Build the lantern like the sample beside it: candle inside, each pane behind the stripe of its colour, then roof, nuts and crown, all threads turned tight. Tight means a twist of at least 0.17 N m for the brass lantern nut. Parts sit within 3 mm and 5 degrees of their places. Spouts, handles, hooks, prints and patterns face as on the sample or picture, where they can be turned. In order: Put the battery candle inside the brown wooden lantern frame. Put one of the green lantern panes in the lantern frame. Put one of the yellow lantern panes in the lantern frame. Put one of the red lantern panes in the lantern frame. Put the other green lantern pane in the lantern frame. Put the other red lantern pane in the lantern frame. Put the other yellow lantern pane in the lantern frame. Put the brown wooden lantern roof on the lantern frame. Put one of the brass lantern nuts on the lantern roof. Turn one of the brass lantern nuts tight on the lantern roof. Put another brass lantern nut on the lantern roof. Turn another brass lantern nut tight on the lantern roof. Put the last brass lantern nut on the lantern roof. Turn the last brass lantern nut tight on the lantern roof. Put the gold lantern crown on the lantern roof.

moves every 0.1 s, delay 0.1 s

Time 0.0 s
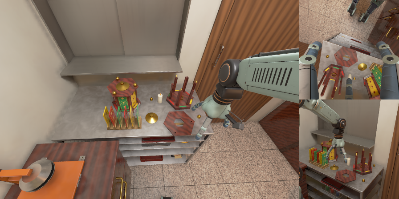C548 R559610320500600500401500512142t500418647i571541647m429541647e554508242 E508548

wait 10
R500496501
R500488501e500489500
R500481501501500500500e500479501
R500480503e500474502
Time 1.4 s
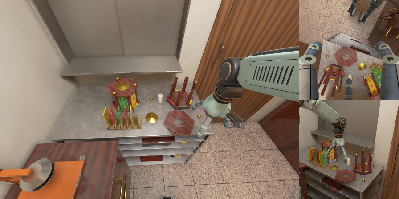C548 R559609321500600500401500512142t500418647i571541647m429541647e554508243 E508548

R500488501499500500500e500480504
R500495498e500489503
R500501496
hold
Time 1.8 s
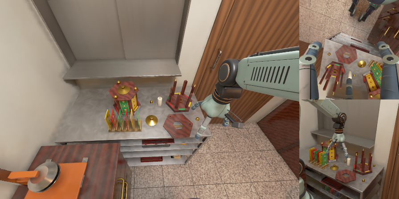C548 R559611321500600501401500512142t500418647i571541647m429541647e554508243 E508548

R500499499500500500500
R500498501
hold
B504500506
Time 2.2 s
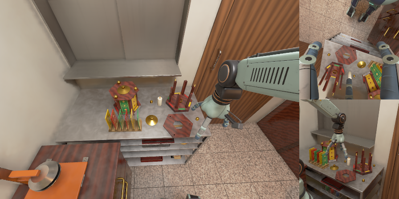C548 R559611321500600500401500512142t500418647i571541647m429541647e554508244 E508548

B510500519
B519499535
B527499549
B533500559
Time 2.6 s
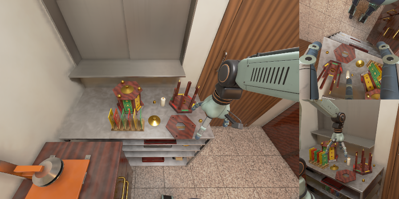C548 R560611321500600501401500512142t500418647i571541647m429541647e555508245 E508548

B537500567
B538500570
B537500570
B534500564
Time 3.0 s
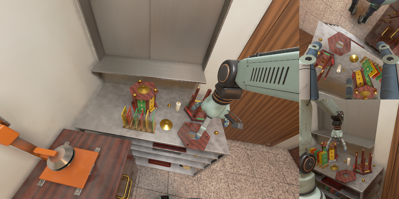C548 R559611321500600500401500512142t500418647i571541647m429541647e554508244 E508548

B530500555
B524500544
B515500528
B506500513
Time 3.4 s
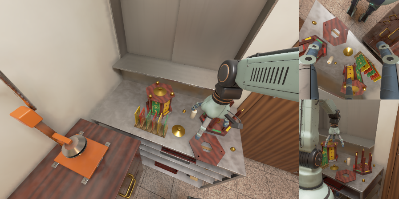C548 R559611321500600500401500512142t500418647i571541647m429541647e554508243 E508548

hold
hold
hold
hold
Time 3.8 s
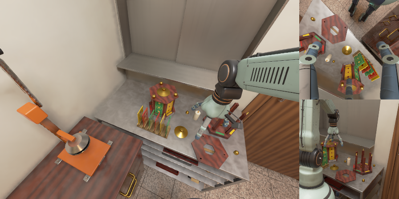C548 R559611321500600500401500512142t500418647i571541647m429541647e555508244 E508548

hold
hold
hold
E495500
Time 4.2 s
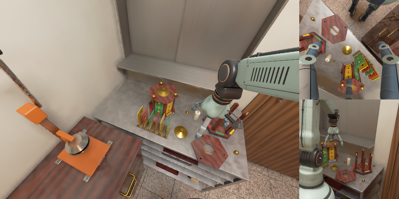C548 R559611321500600500401500512142t500418647i571541647m429541647e554508244 E508548

E474502
E443505
E410508
E388509
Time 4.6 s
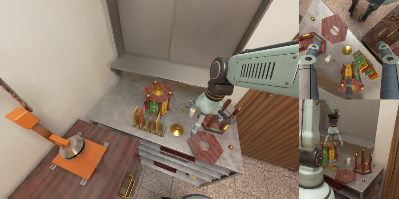C548 R554611324500600500400500507142t500418647i571541647m429541647e554508247 E504548

E381510
E394509
E422507
hold
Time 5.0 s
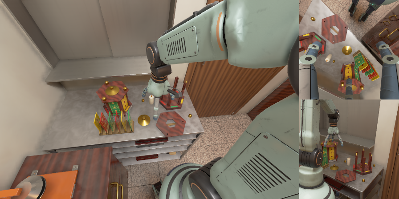C551 R508610339500600500408500461142t500418647i571541647m429541647e542507270 E478550

hold
hold
hold
hold
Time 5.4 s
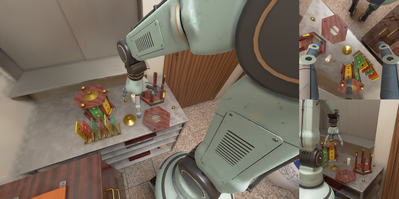C552 R486610339500600500418500443142t500418647i571541647m429541647e534507278 E466551

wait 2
R500492500t500502501i497498501m503498501
R500486502500501500500t500510503i487493504m513493504
R498493506500503500500t500504500i496498500m504498500
R496504511500505500500t500502498i499500498m501500498
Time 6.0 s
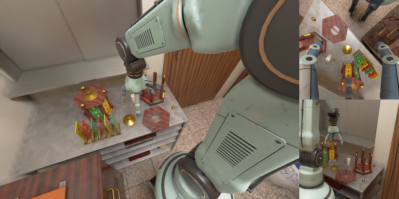C552 R486607339500600500417500444138t500422648i567538648m433538648e535507277 E466551

R495511516500506500500t500500498i501501497m498501497
R495514517500507500500t500502499i499499499m501499499
R495515517500508500500t500504500i497498500m503498500
R495515517500508500500t500508501i490494502m510494502
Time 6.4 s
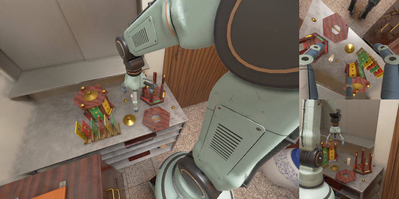C552 R484611345500600500413500451132t500425647i564537647m436537647e530508283 E466551

R495516517500508500500t500520502i475485502m525485502
R494515517501508500500t500502500i497498500m503498500
R495515516501507500500t500497499i504502498m496502498
R495515516500507500500t500495499i506504498m494504498
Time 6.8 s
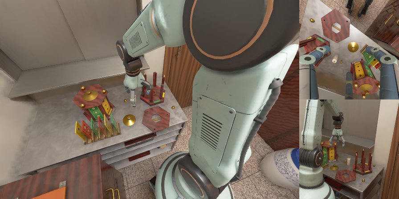C552 R482617352500600500408500462098t500439648i548527649m452527649e525510291 E466551

R495514517500508500500t500502499
R495515517500508500500t500508500i493496500m507496500
R495515517501507501500t500520500i478487499m522487499
R495515517501507501500t500505500i497498500m504498500
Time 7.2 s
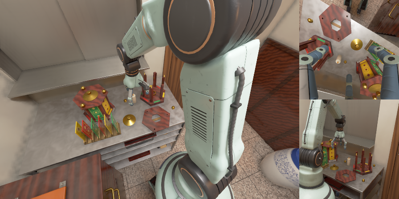C552 R480624360500600500404500473107t500437647i552530647m447530647e520514299 E466551

R495515516500508500500
R494515517500508500500t500496500i506503500m494503500
R494515517500508500500
R495515517501508500500t500502500i497498500m503498500
